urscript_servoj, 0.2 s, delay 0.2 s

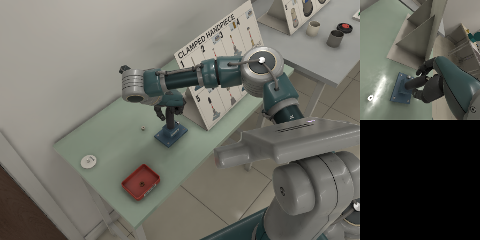R joints 104 9 -109 77 86 -107 143, 582 -29 111, 0 0 -100, 18 -98 0, 34, tips 14 22 124, 24 72 125, 6 72 125, -10 41 60, -22 40 55. Torso joints 643. Base. Camera -31 193 864, 59 -25 -77, -42 -91 -3
servoj([1.8218, 0.1595, -1.9032, 1.3483, 1.4981, -1.8754, 2.4873])
rq_move(163)
set_thumb([0.014, 0.022, 0.124])
set_index([0.024, 0.072, 0.125])
set_middle([0.006, 0.072, 0.125])
set_ring([-0.010, 0.041, 0.060])
set_little([-0.022, 0.040, 0.055])
set_torso([0.643])
set_base([0.000, 0.000, 0.0000])

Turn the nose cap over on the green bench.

servoj([1.8933, 0.1553, -1.9100, 1.3367, 1.5526, -1.8931, 2.4532])
set_thumb([0.015, 0.022, 0.124])
set_index([0.024, 0.071, 0.125])
set_ring([-0.010, 0.041, 0.065])
set_little([-0.022, 0.040, 0.059])
set_base([0.000, 0.000, -0.0001])
